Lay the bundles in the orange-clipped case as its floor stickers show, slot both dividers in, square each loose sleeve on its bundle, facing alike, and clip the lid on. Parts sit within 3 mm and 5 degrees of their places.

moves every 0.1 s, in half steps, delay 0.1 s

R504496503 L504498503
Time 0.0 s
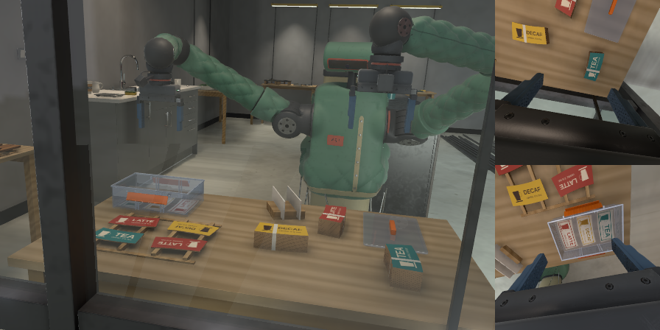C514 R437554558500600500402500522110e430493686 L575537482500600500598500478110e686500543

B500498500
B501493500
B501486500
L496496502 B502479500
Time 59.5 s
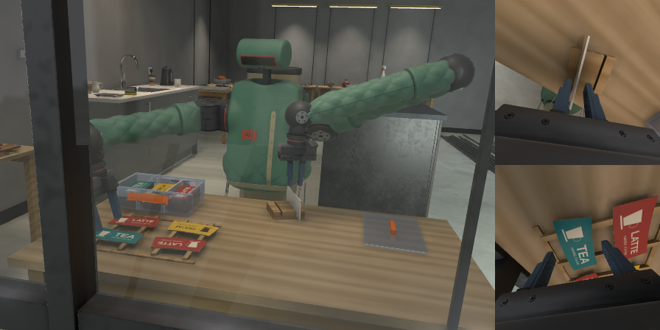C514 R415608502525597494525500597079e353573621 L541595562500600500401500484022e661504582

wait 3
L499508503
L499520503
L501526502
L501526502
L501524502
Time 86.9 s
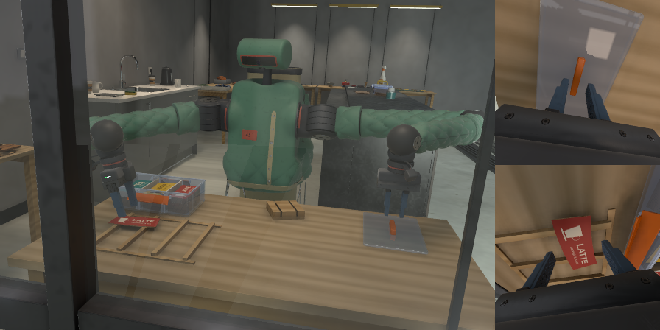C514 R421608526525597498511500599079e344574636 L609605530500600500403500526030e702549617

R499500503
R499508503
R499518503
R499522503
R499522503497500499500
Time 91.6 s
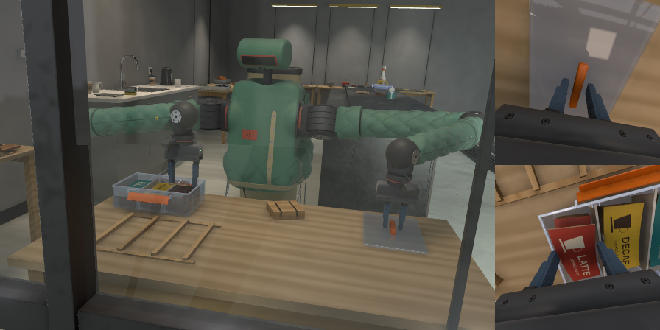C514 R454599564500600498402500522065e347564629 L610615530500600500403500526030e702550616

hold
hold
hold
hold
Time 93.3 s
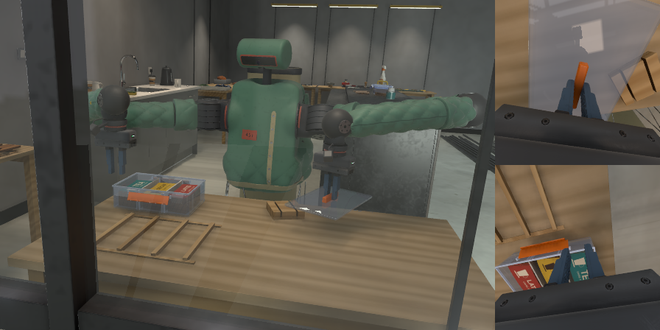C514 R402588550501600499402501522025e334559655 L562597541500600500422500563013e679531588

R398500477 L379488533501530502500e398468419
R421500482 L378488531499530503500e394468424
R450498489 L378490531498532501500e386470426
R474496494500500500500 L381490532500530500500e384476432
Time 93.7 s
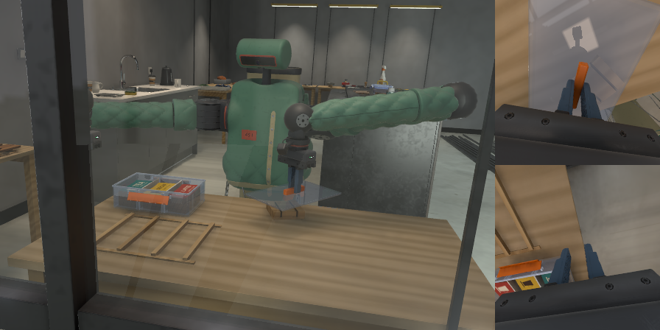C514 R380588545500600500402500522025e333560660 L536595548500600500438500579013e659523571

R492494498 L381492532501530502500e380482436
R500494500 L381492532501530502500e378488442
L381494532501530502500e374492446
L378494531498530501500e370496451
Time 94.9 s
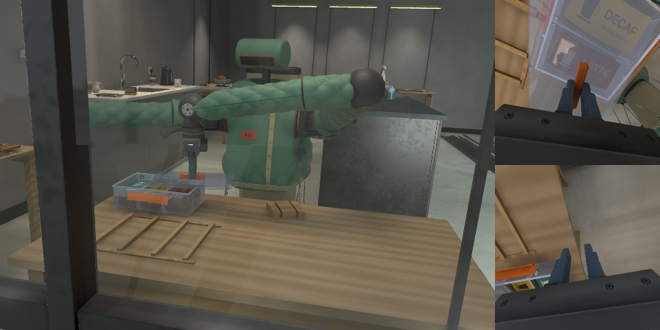C514 R376588544500600500402500522025e332559660 L457593567501600500501500600013e580516547

L408496524499524503500
L432496517499518503500
L458496512499512503500
L477496508
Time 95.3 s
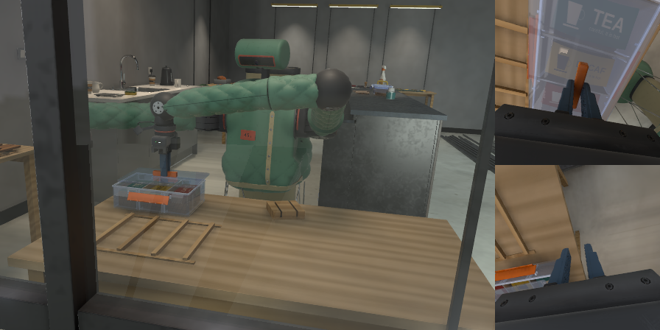C514 R376588544500600500402501522025e333560660 L437593571500600500519500598013e560518548

L491496505500502500500
hold
hold
hold
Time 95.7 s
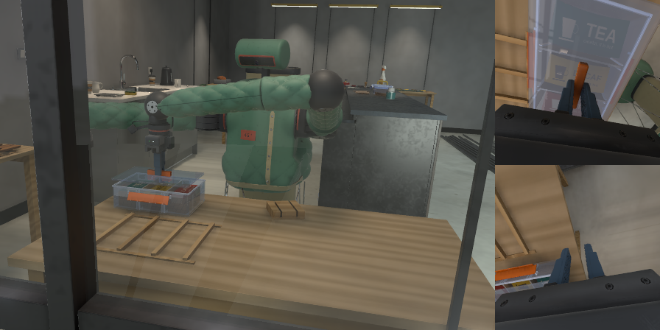C514 R376588544500600500402500522025e333559660 L433593572500600500522500598013e556519548

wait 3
R507496501 L505498502
hold
hold
L503496501
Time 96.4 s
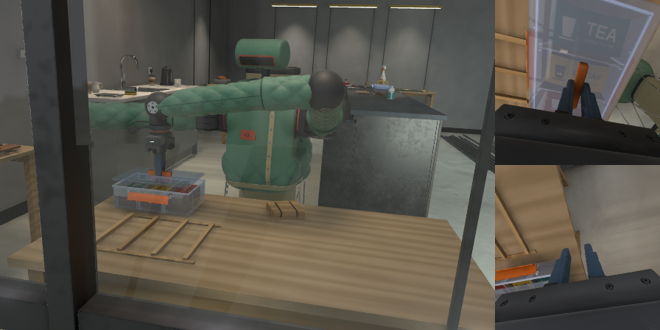C514 R377588544500600500402501522025e333560660 L434593572500600500522500598013e557519548

hold
L504496500
L517492489500498500500
L530488472500496500500
L551482451500490500500
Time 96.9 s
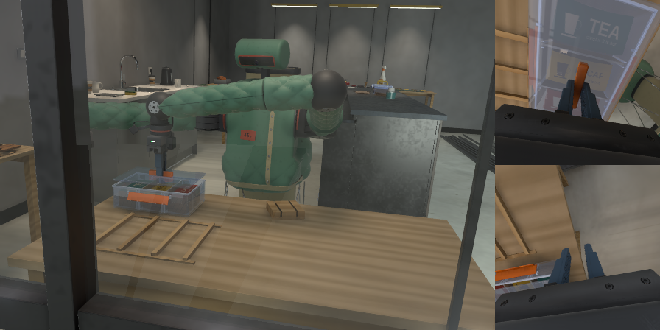C514 R376588544501600500402501522025e333560660 L436593570500600500521500598013e558519548

R508496502500500500495 L565478436500486500500
R524496507 L576474426500486500500
R547498515 L581472419500484500500e578498496
R578500525 L581472419500484500500
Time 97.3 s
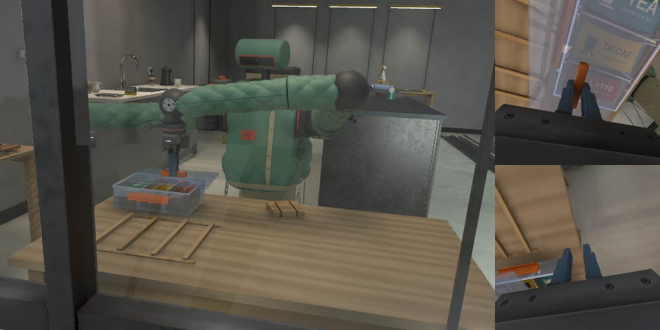C514 R380588545501600500402501522020e333560659 L450589556500600501511499599013e573518546

R601502533e507500476 L581472419498484501500
R616504536 L582474418497484499500
R620504539 L581476419499484498500
R624508538 L579480420500484500500
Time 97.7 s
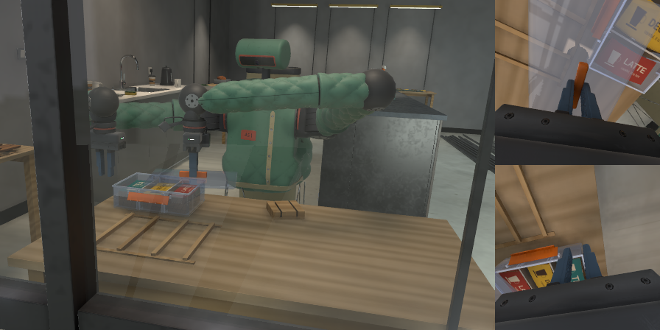C514 R401589552500600499402500522020e334559656 L467583538500600500499500600013e591517547

R624508538 L573482425500486500500e550508504
R627508539 L564486437500488500500
R625506540e529500436 L547490453499490498500
R624508538 L530496472
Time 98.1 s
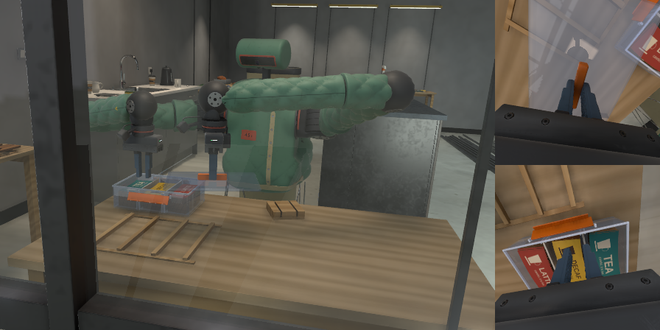C514 R427592560500600500402500522020e337561647 L481581523500600501489499599013e604517549

R620508539 L517496486498498501500
R608508534 L508496493
R589508528
R551512517
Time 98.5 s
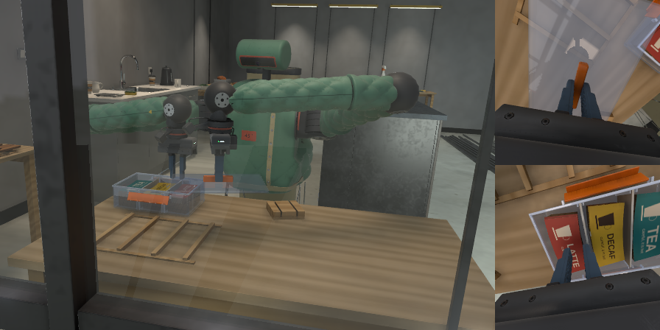C514 R451594567500600499402500522020e345561633 L484581520500600500488500599013e608518549

R518518508 L502496503
R501522502500500500500
R501524502
R503524501
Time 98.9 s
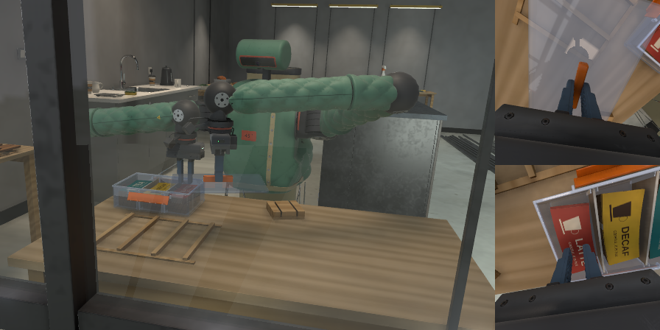C514 R455599568500600500402500522020e347563630 L484581520500600500488500599013e607518549

R503522501
R503516501
R501512502
R501506502
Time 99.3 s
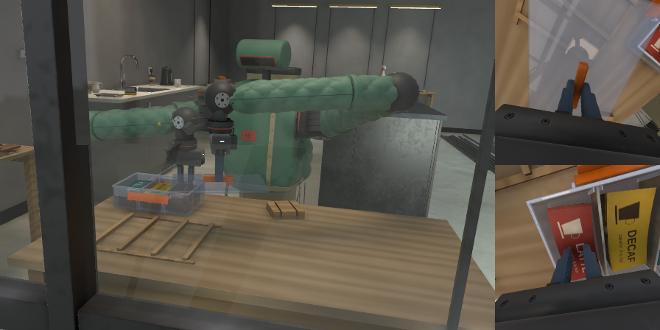C514 R455604568500600500402500522020e347566630 L484581520500600500488500599013e608518549

R501502502
R503500501
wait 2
R502500499
hold
R502500499
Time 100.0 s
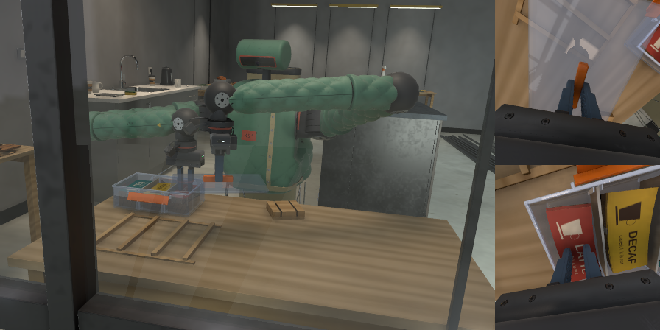C514 R455604568500600500402500522020e347566630 L484581520500600500488500599013e607518549

R502500499
R502498499
R502496499
R503490501
R503482501
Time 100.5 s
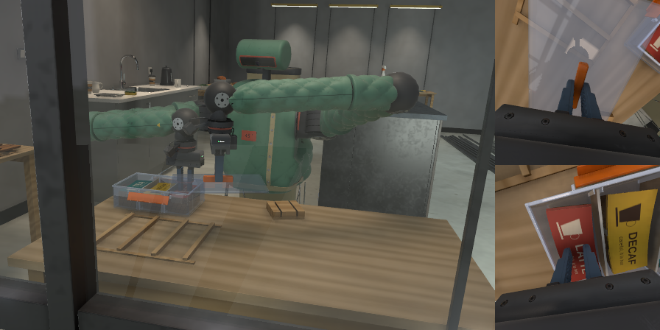C514 R455604568500600500402500522020e347566630 L484581520500600500488500599013e607518549

R501472502e503486496
R501464502
R504458503
R504462503
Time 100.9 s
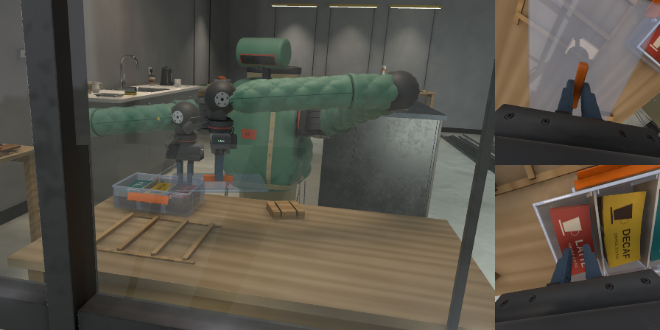C514 R454598568500600500402500522020e347563630 L484580520500600500488500599013e608517549

R503464501
R503478501
hold
hold
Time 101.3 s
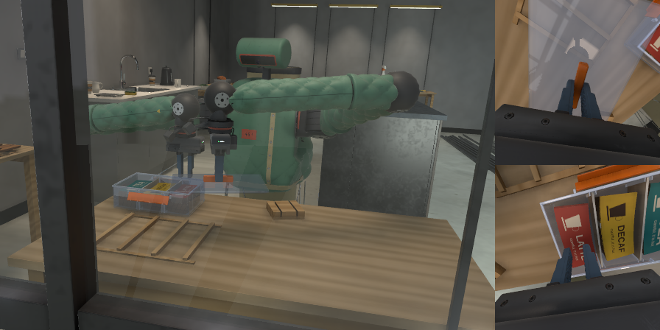C514 R455593568500600500402500522020e347560629 L484581520500600500488500599013e608517549

R501498502
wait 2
R503502501
R500510500501500502500
R500516500
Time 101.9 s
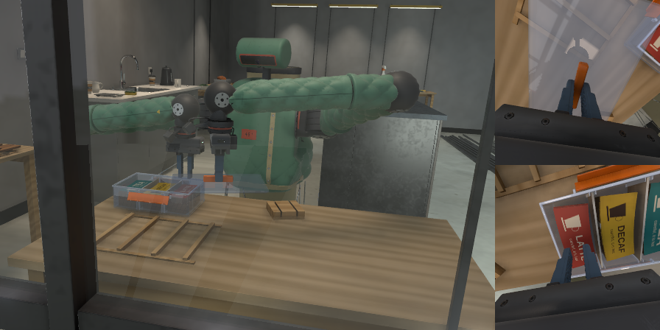C514 R455594568500600500402500522020e347561629 L484581520500600500488500599013e608517549

R503520501
R503522501
R501524502
R501524502
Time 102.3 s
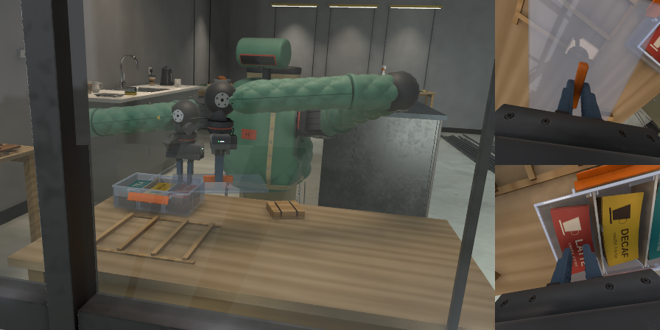C514 R454599567500600500402499522020e347563629 L484581520500600500488500599013e608517549

R503522501
R503516501
R504512503
R504506503
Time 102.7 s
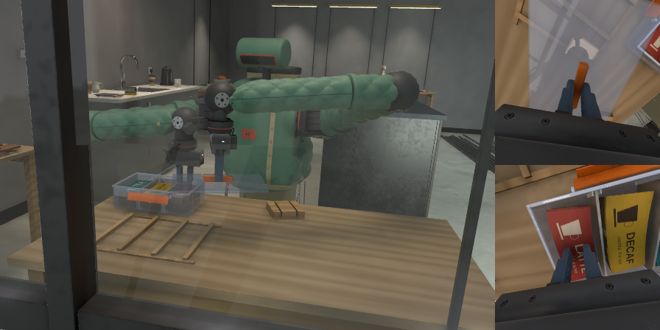C514 R454604567500600500402500522020e347565629 L484581520500600500488500599013e608517549

R501502502
R501500502
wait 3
R502500503
hold
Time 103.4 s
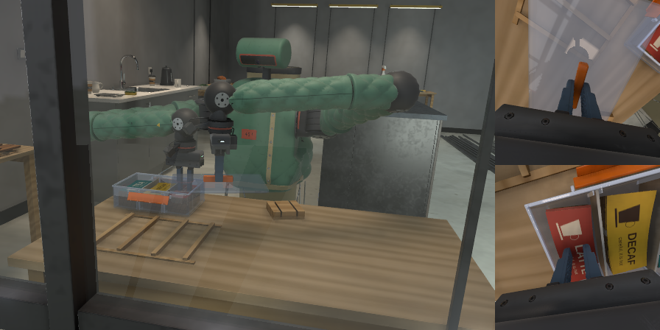C514 R454604568500600500402500522020e347566630 L484581520500600500488500599013e608517549

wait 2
R502496503
R502492503
R503482501
R503472501
R504464503e502482495
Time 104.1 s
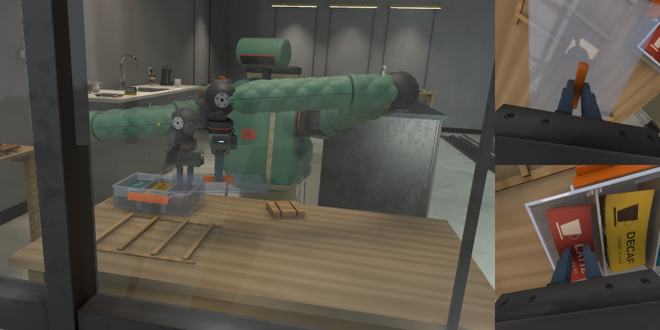C514 R454603568500600500402500522020e347565630 L484581520500600500488500599013e608517549

R503460501
R503458501
R503466501
R501478502
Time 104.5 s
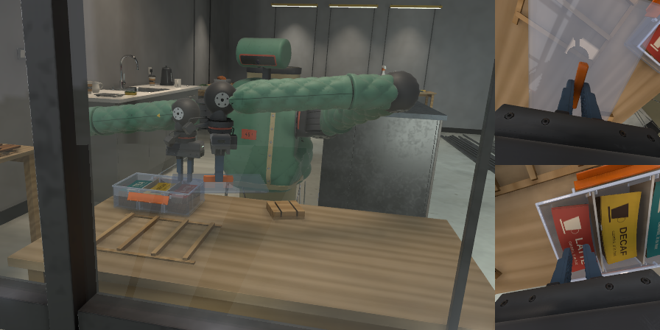C514 R454596568500600500402500522020e347561629 L484581520500600500488500599013e608517549

R501490502
hold
hold
R487496514500494500500 L490498515500502500500
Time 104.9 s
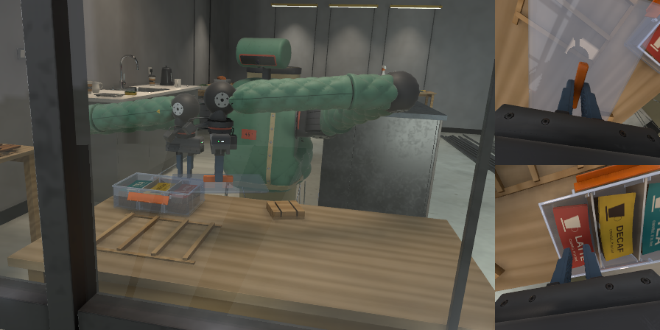C514 R454593568500600500402500522020e347560629 L484581520500600500488500599013e608517549

R467494527500486500500 L474502531500504500500
R440492545500478500500 L452506554500508500500
R421490560500472500500 L438508569500512500500
R408488569500468500500 L427510579500516500500
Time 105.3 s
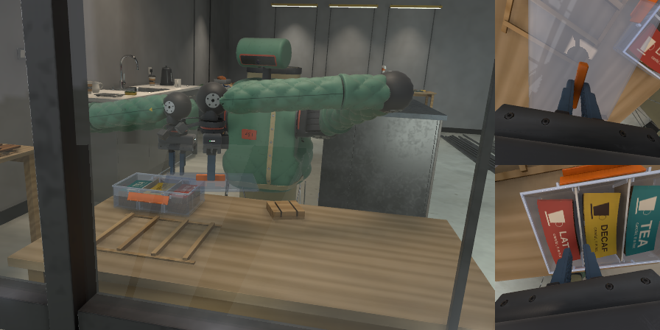C514 R445593574500600500400500510020e342560637 L477582528500600500492500600013e603517548

R405486571500464500500 L421512585500516500500e417504491
R403486572500464500500e455496633 L422514587500516500500e412504494
R405486571500464500500e463494635 L424514586500516500500e415508495
R407486572501464502500e471496637 L424516586501516502500e410512495
